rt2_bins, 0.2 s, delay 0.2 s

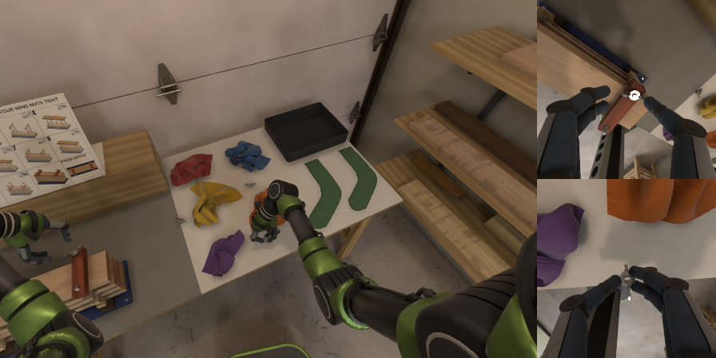R 518 -79 76, -9 -2 -100, 26 -97 -1, 11, tips 0 -15 144, 12 12 146, -12 13 146. L 517 530 262, 0 0 -100, 70 -71 0, 47, tips 0 33 146, 12 -30 147, -12 -31 146. Base. Camera 107 -12 977, 60 -11 -79, -18 -98 0

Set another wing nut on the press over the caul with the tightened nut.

0 135 155 149 128 125 136 255 128 128 128 128 128 128 128 128 128 128 128 128 128 128 128 161 128 128 128 128 128 128 128 128 128 128 128 128
